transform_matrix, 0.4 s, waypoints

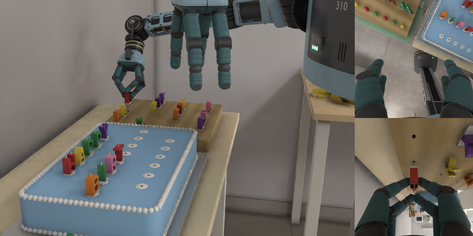R 486 -525 957, 24 54 -81, -92 40 0, 8, tips 18 -11 130, 19 12 131, -19 6 128, -19 -4 128. L 452 223 1185, 0 0 -100, 0 -100 0, 112, tips 19 66 131, 19 -66 131, -19 -66 131, -19 66 131. Base. Camera 603 815 1314, -19 -93 -31, -98 20 1
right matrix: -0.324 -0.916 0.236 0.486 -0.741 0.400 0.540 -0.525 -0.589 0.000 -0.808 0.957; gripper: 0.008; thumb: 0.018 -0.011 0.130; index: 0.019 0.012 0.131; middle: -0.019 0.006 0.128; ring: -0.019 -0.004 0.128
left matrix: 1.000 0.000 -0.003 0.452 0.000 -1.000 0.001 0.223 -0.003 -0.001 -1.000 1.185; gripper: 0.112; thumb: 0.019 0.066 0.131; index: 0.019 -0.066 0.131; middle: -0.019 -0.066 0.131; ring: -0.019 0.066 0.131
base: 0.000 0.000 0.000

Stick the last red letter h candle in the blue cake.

right matrix: -0.323 -0.917 0.235 0.489 -0.740 0.400 0.541 -0.483 -0.590 0.000 -0.808 1.046; gripper: 0.000; thumb: 0.018 0.008 0.120; index: 0.019 -0.020 0.111; middle: -0.019 -0.017 0.113; ring: -0.019 0.020 0.112
left matrix: 1.000 0.000 -0.002 0.452 0.000 -1.000 0.000 0.223 -0.002 0.000 -1.000 1.185
